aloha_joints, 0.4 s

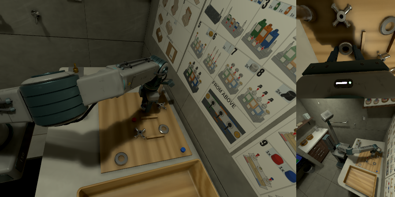R joints -150 -62 -112 78 -57 78 38, 664 44 916, -1 0 -100, 0 -100 0, 47. Torso joints 479. Base. Camera 447 -379 1432, 33 63 -70, 94 -28 19
[-2.611, -1.078, -1.952, 1.354, -0.992, 1.356, 0.660, 0.42, 0.479, 0.000, 0.000, 0.000]

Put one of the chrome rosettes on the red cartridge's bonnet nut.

[-2.576, -0.949, -1.877, 1.590, -0.928, 1.318, 0.838, 0.39, 0.479, 0.000, 0.000, 0.000]
